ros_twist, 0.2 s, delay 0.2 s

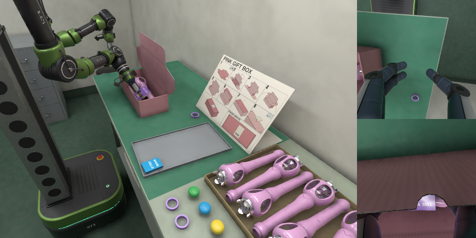R 446 -28 47, 40 1 -92, -1 100 0, 83, tips 0 -51 146, 12 50 146, -12 50 146. L 397 351 153, 0 -9 -100, -1 100 -9, 39, tips 0 29 146, 12 -28 147, -12 -28 147. Base. Camera 176 -1077 628, 36 73 -58, 90 -44 0

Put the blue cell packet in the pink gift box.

right_twist: {linear: {x: -0.046, y: -0.078, z: 0.170}, angular: {x: 0.05, y: 0.13, z: -0.04}}
right_gripper: {position: 0.084}
right_thumb: {thumb_x: 0.000, thumb_y: 0.000, thumb_z: 0.000}
right_index: {index_x: 0.000, index_y: 0.000, index_z: 0.000}
right_middle: {middle_x: 0.000, middle_y: 0.000, middle_z: 0.000}
left_twist: {linear: {x: 0.000, y: 0.000, z: 0.000}, angular: {x: 0.00, y: 0.00, z: 0.00}}
left_gripper: {position: 0.039}
left_thumb: {thumb_x: 0.000, thumb_y: 0.000, thumb_z: 0.000}
left_index: {index_x: 0.000, index_y: 0.000, index_z: 0.000}
left_middle: {middle_x: 0.000, middle_y: 0.000, middle_z: 0.000}
cmd_vel: {linear: {x: 0.000, y: 0.000}, angular: {z: 0.00}}
